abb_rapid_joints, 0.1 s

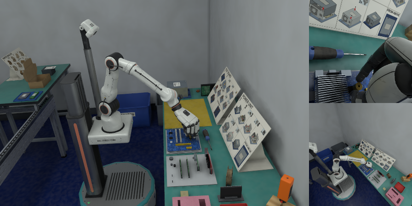R joints 26 12 111 -23 25 17, 612 -267 52, 0 0 -100, 82 -58 0, 9, tips 21 44 177, 22 88 178, 9 61 102, -14 58 90, -31 56 80. Torso joints 429. Base. Camera 513 -1717 1048, -7 89 -46, 100 3 -9
MoveAbsJ [25.6,11.7,110.9,-22.7,25.0,16.6], vmax, fine, tool0;
g_MoveTo 9.2;
Set_thumb [21.0,44.5,176.8];
Set_index [22.1,88.5,178.5];
Set_middle [9.1,61.5,101.8];
Set_ring [-14.0,57.6,90.2];
Set_little [-31.1,56.2,79.7];
Set_torso [429.0];
Set_base [0.0,0.0,0.0];

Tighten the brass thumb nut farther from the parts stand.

g_MoveTo 9.5;
Set_thumb [20.8,43.9,176.8];
Set_index [21.6,88.5,178.4];
Set_middle [9.1,61.5,104.7];
Set_ring [-14.0,57.4,92.4];
Set_little [-30.7,56.3,81.7];
